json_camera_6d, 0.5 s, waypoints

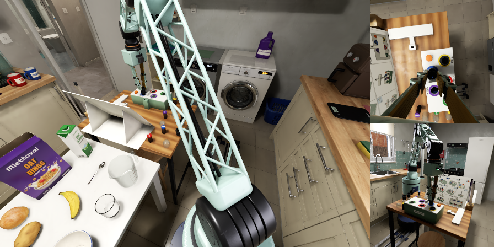R -308 -270 1021, 0 73 69, 58 -56 59, 31. Base. Camera 659, 0 -73 -69
{"arm": {"position": [-0.308, -0.270, 1.021], "rotation": [-0.816, -0.396, 0.421, 0.578, -0.559, 0.594], "gripper": 0.031}, "base": [0.000, 0.000, 0.000]}

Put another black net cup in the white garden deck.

{"arm": {"position": [-0.308, -0.254, 1.036], "rotation": [-0.816, -0.397, 0.421, 0.578, -0.559, 0.594], "gripper": 0.027}, "base": [0.000, 0.000, 0.000]}
